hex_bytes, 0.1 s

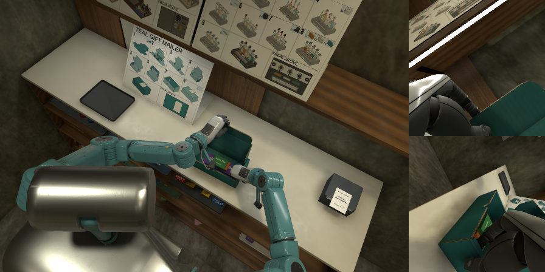R 195 1096 503, 19 92 33, -87 0 49, 0, tips 15 40 124, 18 58 125, 6 43 71. L 124 927 625, 52 69 51, -34 71 -61, 0, tips 15 -35 124, 17 -52 124, 6 -44 72. Base. Camera 1945, 4 85 53, 100 -5 0

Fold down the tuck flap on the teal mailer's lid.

800800800800800800FE68008008007FC7F27FE8008007EE8088287E28AA7FB824FFF8008008008008008008008007EF800800800
